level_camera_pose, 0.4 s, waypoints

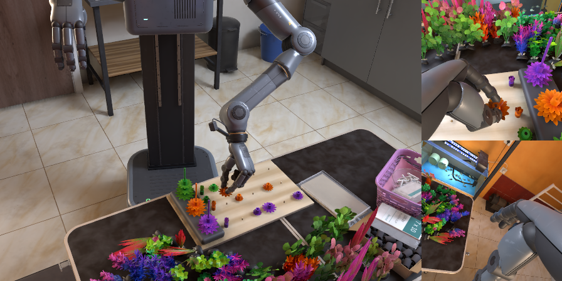R -291 414 883, 0 100 0, 15 0 -99, 96, tips 17 -13 122, 29 106 123, 6 107 125, -18 107 121. L 75 848 905, -41 89 -22, -68 -13 72, 1, tips 16 -33 123, 24 -58 125, 6 -44 67, -13 -41 60. Camera 929, 2 60 80, 100 -3 0
R427604471500600500515500401096t500500500i500500500m500500500r500500500 L519712476459589478432487572001t500500500i500500500m500500500r500500500

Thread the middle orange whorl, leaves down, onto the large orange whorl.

L509694472459589478432487572000t501496499i499505498m500499501r500499501
